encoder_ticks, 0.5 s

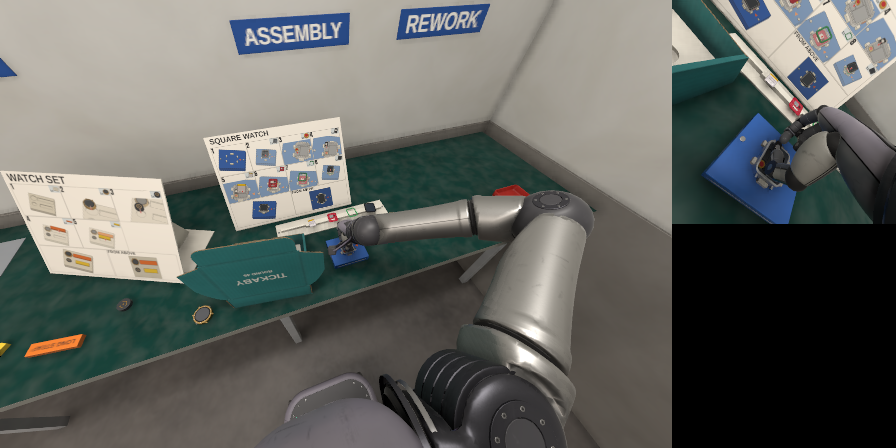R joints 112 60 44 120 -137 -46 87, 484 -170 43, 0 8 -100, 100 -3 0, 5, tips 14 25 91, 16 49 91, 5 37 55, -8 35 49. Torso joints 798. Base. Head -19 51. Camera 122 -27 615, 60 -20 -78, -32 -95 0
3317,2732,2551,3417,488,1530,3033,5,14,25,91,16,49,91,5,37,55,-8,35,49,798,0,0,2048,1835,2628

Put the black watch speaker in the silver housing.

3303,2733,2548,3417,469,1533,3045,0,15,29,89,16,45,90,5,37,55,-8,35,49,798,0,0,2048,1836,2628
